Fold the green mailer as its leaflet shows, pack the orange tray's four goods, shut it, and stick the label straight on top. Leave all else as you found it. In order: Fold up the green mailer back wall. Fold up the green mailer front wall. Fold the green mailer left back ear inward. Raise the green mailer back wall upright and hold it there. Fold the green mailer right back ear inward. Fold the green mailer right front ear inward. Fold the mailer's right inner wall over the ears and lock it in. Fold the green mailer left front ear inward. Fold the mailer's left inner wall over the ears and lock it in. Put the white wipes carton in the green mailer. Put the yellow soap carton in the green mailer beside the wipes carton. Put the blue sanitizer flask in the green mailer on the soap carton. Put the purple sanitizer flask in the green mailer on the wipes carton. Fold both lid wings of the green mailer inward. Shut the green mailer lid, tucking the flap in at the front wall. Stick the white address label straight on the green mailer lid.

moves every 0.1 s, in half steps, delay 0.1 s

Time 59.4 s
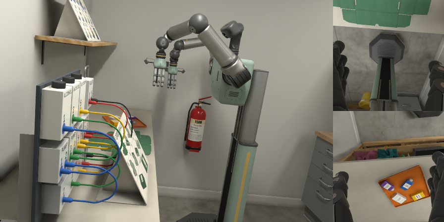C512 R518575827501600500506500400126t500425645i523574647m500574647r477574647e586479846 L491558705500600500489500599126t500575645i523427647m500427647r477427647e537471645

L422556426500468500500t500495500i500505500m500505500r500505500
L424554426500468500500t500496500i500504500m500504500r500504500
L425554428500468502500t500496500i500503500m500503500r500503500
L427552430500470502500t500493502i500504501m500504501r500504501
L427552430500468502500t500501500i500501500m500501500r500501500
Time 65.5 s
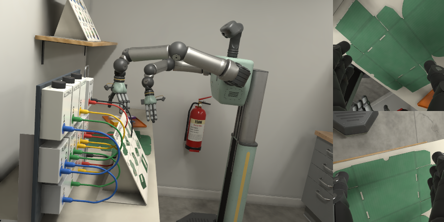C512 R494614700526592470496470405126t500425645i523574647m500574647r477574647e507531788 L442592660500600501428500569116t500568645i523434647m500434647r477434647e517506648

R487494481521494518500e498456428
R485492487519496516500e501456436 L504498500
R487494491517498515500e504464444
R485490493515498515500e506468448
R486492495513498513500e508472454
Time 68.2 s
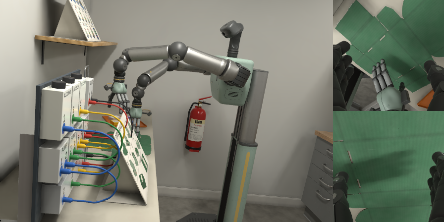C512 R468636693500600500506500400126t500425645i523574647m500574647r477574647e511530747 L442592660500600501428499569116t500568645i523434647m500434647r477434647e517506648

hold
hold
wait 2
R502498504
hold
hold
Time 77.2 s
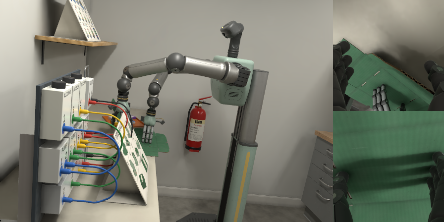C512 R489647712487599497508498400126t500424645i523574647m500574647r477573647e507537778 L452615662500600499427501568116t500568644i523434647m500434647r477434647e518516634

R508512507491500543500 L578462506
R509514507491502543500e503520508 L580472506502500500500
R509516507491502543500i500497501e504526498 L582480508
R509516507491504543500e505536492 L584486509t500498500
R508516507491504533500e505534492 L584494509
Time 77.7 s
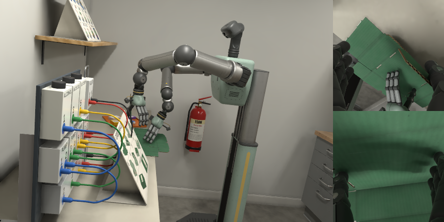C512 R490646712452587489509493401126t500424645i523576646m500574647r477574646e507539780 L472607663499600500427500568117t500569645i523434647m500434647r477434647e525509619

R506516506495502516500i500495502 L586500509
Rt500502500i500494502 L586508509
L584516509t500498501
Ri500493502 L581526510
Rt500503501i500492503 L577534510e507516487
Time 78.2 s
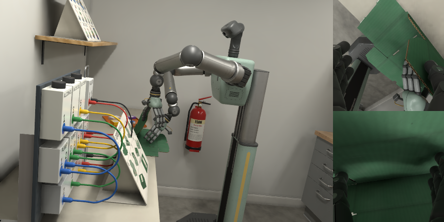C512 R491646712439578487509491401126t500424645i523577645m500574647r477574646e508543779 L495608665500600500427500568117t500568645i523434647m500434647r477434647e531510608

L558528507
Ri500491504 L528514504
hold
Ri500490504
Ri500489504
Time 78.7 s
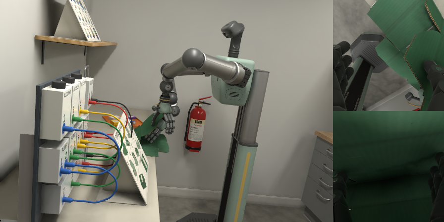C512 R491646712439579487509491401126t500424644i523577645m500574647r477574646e508543779 L507614666500600500427500568116t500567645i523434647m500434647r477434647e533512605

Rt500504502 Lt500499500
Ri500488505
R502516506498502500500
Ri500488505
Rt500505502i500487504
L498500502
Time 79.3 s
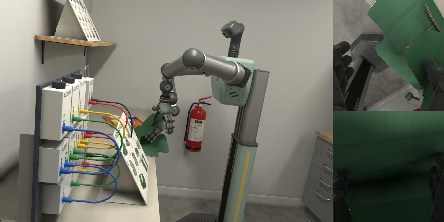C512 R491646712439578487510491401126t500423644i523576646m500574647r477574646e508543779 L507614666500600500427500568115t500567645i523434647m500434647r477434647e533512605

hold
Ri500486505
Lt500500499
Rt500506502i500485505 L494496502t500499500i500502500m500502500r500502500
L462480499t500495500i500505500m500505500r500505500
Rt500506503i500484505 L426464496t500492500i500508500m500508500r500508500
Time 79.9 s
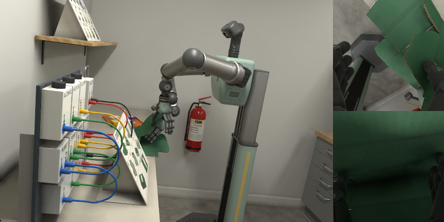C512 R491646712439578487510491401126t500423644i523576646m500574647r477574646e508543779 L503612666500600500427500568112t500566645i523436647m500436647r477436647e532511606

Rt500507503 L408464495498500500500t500489500i500510500m500510500r500510500
L408464493t500503500i500511500m500511500r500511500
Ri500483505 L427442490i500511500m500511500r500511500e494454532
R499514508500502496500 L457424491500498502500i500511500m500511500r500511500e508434521
R487500515504500476500t500508503i500483506 L534452503500488504500i500511500m500511500r500511500e523460486
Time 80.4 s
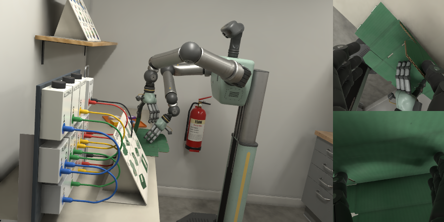C512 R491646712440579487510491401126t500423644i523576646m500574647r477574646e508543779 L483600663500600500427500568097t500565645i523451647m500451647r477451647e530505613

R472486524507500456500i500482506 L605500514500478504500t500486501i500504500m500504500r500504500e530498456
R447486534513498443500t500504502e504478552 L623524522502474506500t500470501i500509500m500509500r500509500e525516458
R432494545515496433500t500497499e505512535 L610532527502474506500t500458498i500514499m500514499r500514499e510520477
R445504542511498437500t500495498i500499500e502518494 L596542532500472504500t500462495i500515498m500515498r500515498e492524497
R468508524508498452500i500508497 L584548533500472504500t500468491i500516497m500516497r500516497e481528511
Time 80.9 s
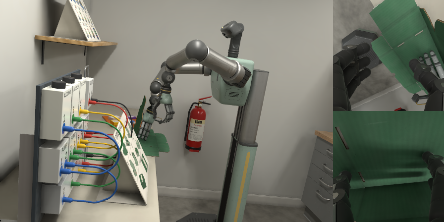C512 R479645720482598496508498400126t500428647i523560651m500574647r477574646e508539787 L507602668495600500414496551052t500536646i523466646m500466646r477466646e536502605

R487518509506498472500i500513496 L575560536503470508500t500508500i500495501m500495501r500495501e472538524
R498528502503500490500i500512496 L563570541505468512500t500520503i500487502m500487502r500487502
R510528503500504500500i500510497 L548586554505468514500
R521524508502506502500i500508497 L535602565505466516500
R527524512502508500500 L517608566505466518500t500505500
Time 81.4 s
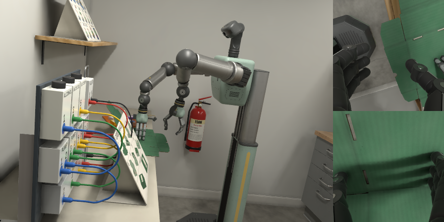C512 R477648722500600499508499400126t500424645i523574647m500574646r477574646e507541781 L525625682483599500403483520061t500540645i523461647m500461647r477461647e522519620

R531524514500508498500 L503608558504470520500
R531524512500508498500r500499501 L496614546505474533500
L491612533506478547500
L492578521505486539500
Ri500502500 L497528510503496518500
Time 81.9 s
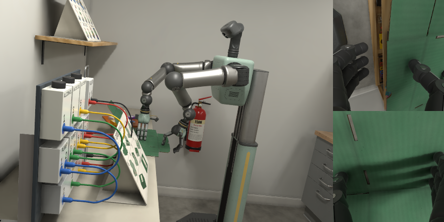C512 R480648723499600500504500400126t500424645i523576646m500575646r477575646e508541783 L523653693455589498411455498064t500542645i523460647m500460647r477460647e517548645

Rm500498501r500498501 L498506500
Rt500501501i500501500 L496504498
Rr500497502 Lt500498500
Ri500500499m500497502 L482498499498498498500
Ri500500499r500497501 L464494497t500497500
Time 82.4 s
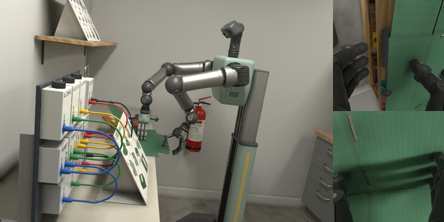C512 R480648723499600499504499400126t500424645i523575646m500575646r477575647e508541783 L522653693452588498412452497064t500542644i523460647m500460647r477460647e518550647

Ri500499500 L454492496498496498500
R515524507t500502501r500497501 L452490494
Rm500497501 L464476495498496494500t500501501
Ri500499501r500496501 L480454496499498490500
L490442499501500488500
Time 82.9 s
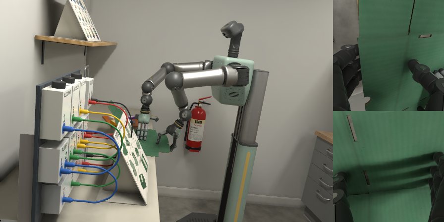C512 R480648723499600499504499400126t500423645i523575646m500575647r477575647e508541783 L513647693455589497411455495063t500541645i523460647m500460647r477460647e517542641

Ri500499501m500496501 L484442499501500486500t500501500
Rt500503501 L470448498501500484500
Ri500498501 L460454497501500482500
L450464496499500482500i500502500
L442476497500500480500m500503500r500503500
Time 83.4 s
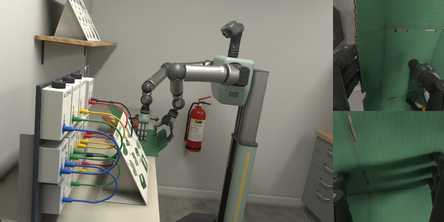C512 R480648723499600499504499400126t500423644i523575646m500575646r477574646e508541783 L506635692469595498405469494067t500542645i523457647m500457647r477457647e518531632

Rt500504502 L436490497502500478500i500504500
Ri500497502 L434502497502500480500i500505499m500505499r500505499e502492496
Rr500496502 L436514495502500480500
Rm500496502 L442526495502500480500i500505500m500505500
L460522499501500488500i500505500r500504500
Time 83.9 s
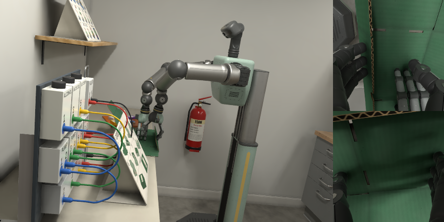C512 R480648723499600499504499400126t500423645i523575647m500574646r477574647e508541783 L491637691489599499401489494065t500542645i523459646m500459646r477459646e518530631

Rt500505502i500496501 Lm500504500r500504500
Lm500505500
L496500500i500505500
Ri500496501
hold
Lt500501500i500504500m500504500r500503501
Rt500506502m500495501 L516490501499500508500t500504500i500501500m500499500r500499501
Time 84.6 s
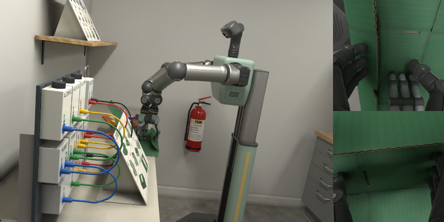C512 R480648723499600499504499400126t500423644i523575646m500574647r477574647e508541783 L489638691491600499401491494064t500542645i523459647m500460647r477460646e518531632

Ri500495502 L542476505498500520500t500508500i500495500m500495500r500494501
Rt500506503 L558468503498500524500t500511500i500490500m500490500r500489500
Rt500507503 L560468499498500522500t500512500i500484500m500486500r500485500
Rm500496502 L551458490499500516500t500512500i500483499m500486500r500487499
Rt500507503 L541444483499500512500t500512500i500487500m500488500r500488500
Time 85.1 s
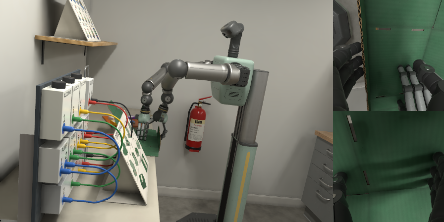C512 R480648723499600499504499400126t500423644i523575646m500574646r477574647e508541784 L501631691475597499403475495087t500553645i523447647m500448647r477447647e519526628

Rt500507503 L510456451498502500500t500514500i500490500m500489500r500489500e522460450
Ri500494502 L473484408499504484500i500494500m500492500r500492500
Rt500507503m500495502 L453506390500506474500
Rt500507503 L450518396500508472500t500502500
L448522416500508474500
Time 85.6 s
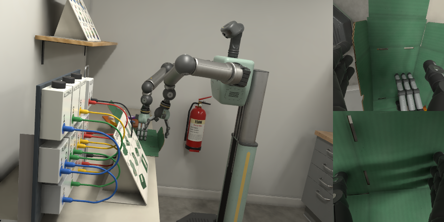C512 R480648723499600499504499400126t500424645i523575646m500574646r477574647e508541784 L497625671484599499401484498115t500568645i523435647m500434647r477435647e529521609

Rt500508503r500496501 L449524434500508474500
Ri500494503 L450538446499514482500
L451556456498522494500
Rt500509504 L454564468500526500500e482526525
L455560482500524500500
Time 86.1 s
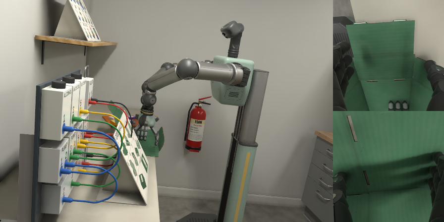C512 R480648723499600499504499400126t500424644i523575646m500574646r477574646e508541784 L485635655500600500401500510116t500568645i523434647m500434647r477434647e528526609

L461546505498518502500
L474528530498512502500
L478506544500506502500
L476488548
Rm500496502 L497480532500506500500
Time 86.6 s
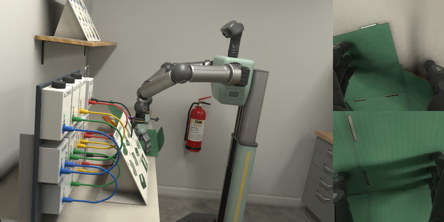C512 R480648723500600499504499400126t500424645i523575647m500574647r477574646e508541784 L475645659500600500403500525116t500568645i523434647m500434647r477434647e522531621

Ri500493502 L530476504500512500500
Rt500509503 L549474492500520500500
Rm500495502 L554472498500528500500t500499500
L545474518500538500500
Ri500493503 L531480539500548500500
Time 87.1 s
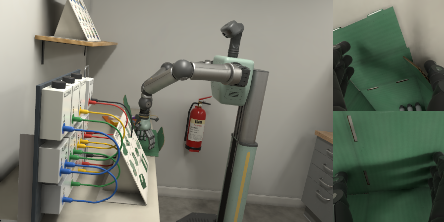C512 R480648723499600499504499400126t500424645i523574646m500574647r477574646e508541784 L482639660500600500408500539116t500568645i523434647m500434647r477434647e524526616

Rt500510504r500497502 L510490551500552500500t500500499
L490502555500550500500
L476514554500536500500
L472524550500518500500
Ri500492503 L479520532t500503499
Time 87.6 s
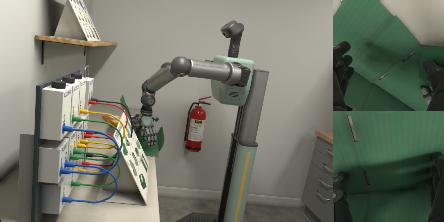C512 R480648723499600499504499400126t500424645i523575647m500574647r477574647e508541784 L483638672500600500432500573113t500565645i523434647m500434647r477434647e521524624

L491508513500502500500
Lt500503500
Rr500496501
Rt500510504
hold
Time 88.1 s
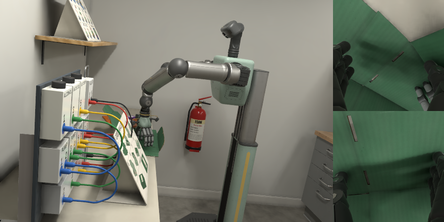C512 R480648723499600499504499400126t500424645i523574647m500574647r477574647e508541784 L481640676500600500434500575116t500568645i523434647m500434647r477434647e519526629

L500500500t500502500i500499500m500499500r500499500
L516496481t500506500i500495500m500496500r500495500
L534492453t500507499i500495500m500495499e518480453
Ri500491503 L529486432m500496500e524478444
L512482423m500498500
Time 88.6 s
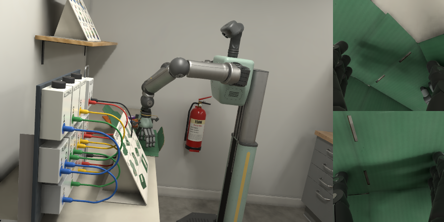C512 R480648723499600499504499400126t500424645i523575647m500574647r477574647e508541784 L485639669500600500434500575126t500574644i523430646m500430647r477430647e522523620

L493488439512480495500t500499500
L476494470531452488500t500498501
Rm500495502 L469498488541434485500
L470498496543432485500
L476500502543432487500
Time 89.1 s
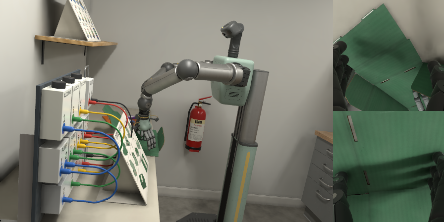C512 R480648723500600499504499400126t500424645i523574647m500574647r477574647e508541784 L480637659503597524411492545126t500573645i523429646m500429647r477429647e532529603

Rt500511504 L479500510543432487500
L483502517543432487500
Rm500495501 L484502523543432487500
L483516541541450489500
L479534563537472495500e503562514
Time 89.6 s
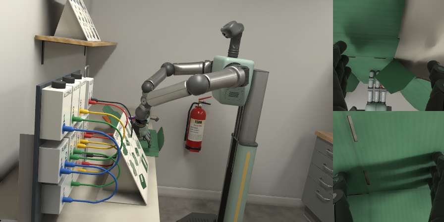C512 R480648723499600499504499400126t500424645i523574647m500574647r477574647e508541784 L475637663488580559402499481126t500573645i523429646m500429647r477429647e545544592

L478536577532488501500e483558533
L484522575528496502500
L495512568524500502500
Rm500495502 L501506558522500502500
L503504538516500503500
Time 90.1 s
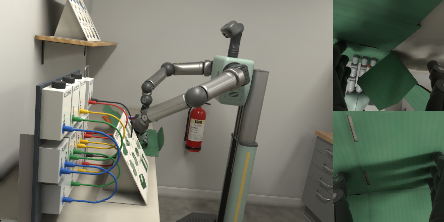C512 R480648723500600499504499400126t500424645i523574646m500574646r477574647e508541784 L470644681483561577404507474126t500573645i523429646m500429647r477429647e543557599

L503502518508500503500
Ri500491503
hold
Lt500499500i500502501m500501500
Ri500490503 L506500506t500496500i500505501m500504500r500503500
L509502511t500493500i500509501m500507500r500507500
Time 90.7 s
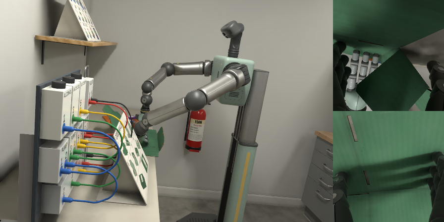C512 R480648723500600499504499400126t500424645i523574646m500574646r477574647e508541784 L471644685483557581404508474125t500572645i523429646m500429647r477430647e543559600

L509504509500500504500t500490500i500511500m500509500r500509499
Rm500496503 L508506505t500490500i500513500m500510500r500510499
Rt500512504 L508510503498500504500t500495500i500514501m500511500r500510500
L508512501498498506500t500506500i500516502m500511500r500510500
Rm500495502 L506514498i500517502m500511500r500511500
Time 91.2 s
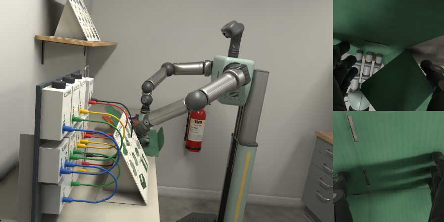C512 R480648723499600499504499400126t500425645i523574646m500574647r477574647e508541784 L473644686483556581404507475100t500562645i523436645m500444647r477444647e544559599

L506516498498500506500i500517502m500504500r500505500
Ri500491503m500495501 L508518499495500508500i500516502m500504500r500505500
L508516499495500510500t500499500i500510502m500500499r500501500
L510516497t500488501i500507502m500503500r500503500
Rt500511504r500497502 L510518497t500482502i500510502m500505500r500505500
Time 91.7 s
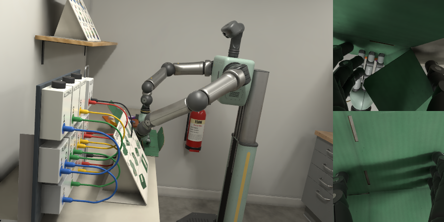C512 R480648723499600499504499400126t500425645i523573646m500574647r477574647e508541783 L474643686482555581404507474100t500570645i523440645m500452647r477452647e545559598

Rm500495502 L510518497495500510500t500480502i500512502m500507500r500507500
Rt500510504i500492504 L512518497m500506500r500506500
Rr500497501 L514518495495500510500t500486499i500516501m500509499r500509499
Rm500494502 L512518495t500488498i500516501m500508499r500508499
Ri500492503 L512518495t500489498i500516501m500508499r500508499
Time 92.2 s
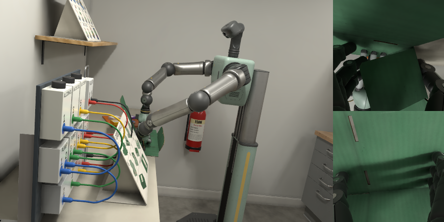C512 R480648723499600499504499400126t500425645i523574647m500574647r477574647e508541783 L475643686481555581404504474068t500547647i523446645m500462646r477462646e547559596

L510520495495500510500t500490499i500516501m500507500r500507500
Ri500492502 L510520495t500495499r500506500
Rm500496501 L513520493495500510500t500496499i500515501m500506500r500506500
Lt500498499
Ri500493502 Lt500499500
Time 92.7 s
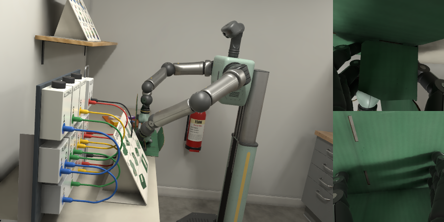C512 R480648723500600499504499400126t500425645i523573647m500573647r477574647e508541783 L477642686480554582403503474053t500541645i523453646m500470646r477471646e548559595

Rr500497500 Lt500501500i500511501m500500501r500500501
Li500510501
Rt500508502i500493502 Lt500501500
R517494507500494498500t500506500i500494500m500494500r500496500 Lt500501500i500509500m500499500r500499500
R525454510500484498500t500505500r500494500
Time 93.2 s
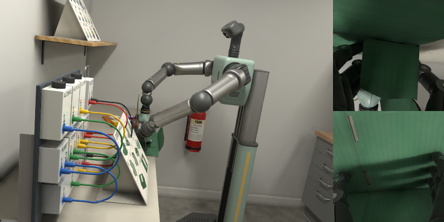C512 R481648724500600500504500400126t500426645i523573646m500573646r477573646e508541784 L477642686480554582403502474054t500543645i523455646m500472647r477472647e548559595

R521420520498464502500t500503499i500496500m500496500r500495500
R521408536500444502500t500502500i500499500m500499500r500499500
R528414556500432500500t500515503i500492502m500492502r500492502e511426559 Le502506502
R530424573500428498500t500500499i500499500m500499500r500499500
R542462578502424500500t500503500i500498500m500498500r500497500
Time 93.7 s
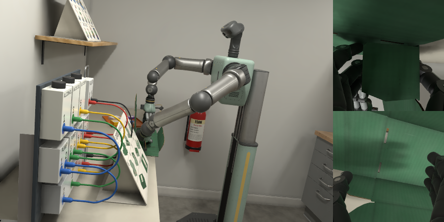C512 R487627734500600499549500413110t500437647i523564648m500564648r477564647e510523800 L477642686479554582403502474056t500545645i523454646m500471646r477472646e548559595

R559508571502418500500t500495498i500503499m500503499r500503499
R553532562502414498500r500502499
R534536555500414498500 Lt500499500
R512534549500414500500e516498531
R498532546500414500500
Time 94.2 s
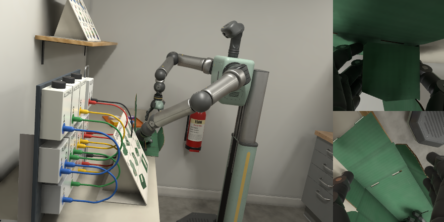C512 R498629750500600500594500466115t500433645i523566647m500566647r477566646e516523813 L477642686479554582403502474056t500545645i523454646m500471646r477472646e548559595

R473528542500428500500
R449528542500448500500
R429524531500462500500
R419520516502470502500
R428510494502478502500
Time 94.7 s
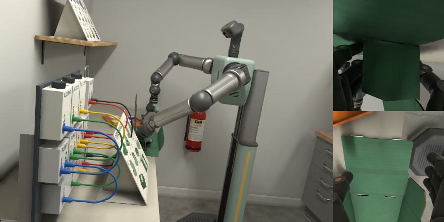C512 R486638762501600500596499528116t500432645i523566647m500566647r477566646e516524814 L477642686479554582403502474056t500545645i523454646m500471646r477472646e548559595

R448504474500486500500
R477506458500492500500
R506514448e481506458
R527512462500496502500
R541504487500488502500
